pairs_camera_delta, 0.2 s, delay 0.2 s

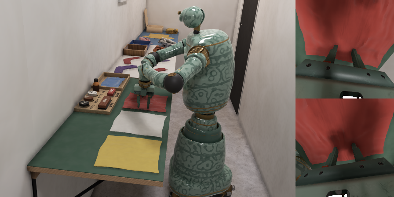R -5 -18 1859, -5 93 36, -99 -9 8, 44. L -25 41 1705, -6 93 37, 99 10 -8, 44. Base. Camera 674, 6 -93 -36

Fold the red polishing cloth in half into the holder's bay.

R: position x=+0 y=+3 z=+2 grip=-7 | L: position x=+0 y=+4 z=+0 grip=-7
